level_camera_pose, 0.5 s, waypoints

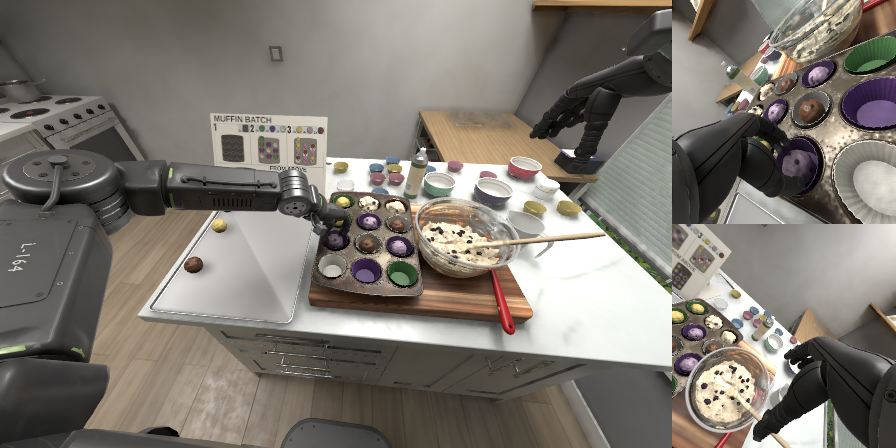R 320 147 309, 0 100 0, 11 0 99, 81, tips 13 -10 103, 18 89 104, 3 90 105, -11 90 102, -24 88 86. L -1 439 405, 0 100 0, -78 0 -62, 39, tips 13 -11 104, 20 -63 105, 5 -62 106, -8 -35 48, -18 -35 44. Base. Camera 1438, 0 70 71, 100 0 0
R580537327500600500511500599081t500500500i500500500m500500500r500500500l500500500 L500610351500600500422500438039t500500500i500500500m500500500r500500500l500500500 B500500500

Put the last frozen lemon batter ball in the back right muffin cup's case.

L468605360500600500427500432072t500515500i500482500m500481500r500501506l500501503
